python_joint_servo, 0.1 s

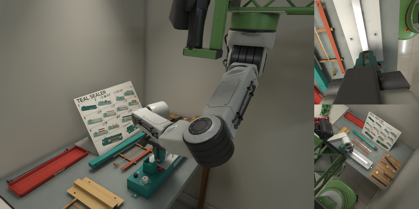R joints -97 71 115 121 -66 -76 60, 581 123 75, 0 -12 -99, -100 0 0, 17. Torso joints 482. Base. Camera 208 762 617, 49 -79 -37, -84 -54 3
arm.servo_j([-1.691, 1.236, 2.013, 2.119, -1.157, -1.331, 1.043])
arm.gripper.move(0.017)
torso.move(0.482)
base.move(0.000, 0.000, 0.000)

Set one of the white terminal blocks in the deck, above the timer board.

arm.servo_j([-1.691, 1.235, 2.014, 2.118, -1.156, -1.330, 1.044])
arm.gripper.move(0.027)
